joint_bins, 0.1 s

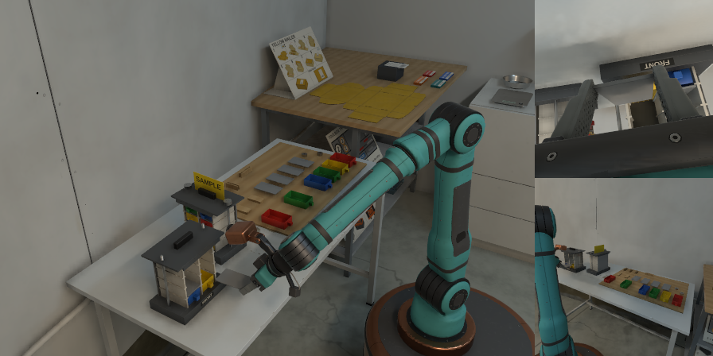R joints -40 1 118 -51 47 88, 639 314 86, 64 -20 -74, 29 96 0, 58. Base. Camera 350 1400 1045, 18 -86 -48, -98 -20 -2

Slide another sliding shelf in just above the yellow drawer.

130 130 126 128 127 126 113 128 128 128
